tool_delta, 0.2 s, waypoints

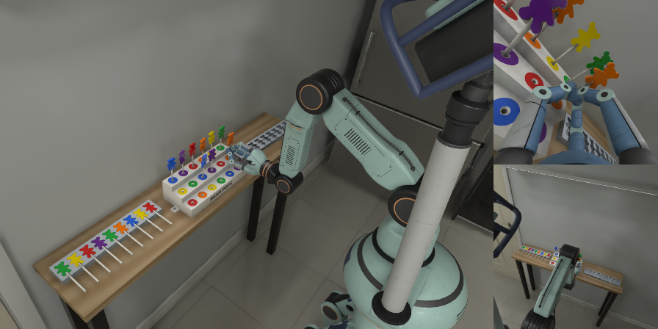R 11 808 1054, -80 1 60, 54 -43 72, 1, tips 0 -7 146, -7 -1 133, -8 7 146. Base. Camera 908, 5 64 77, 100 -9 0

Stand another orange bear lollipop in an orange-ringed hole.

R495498500500500499499t500512493i501498501m509491494 B500500500
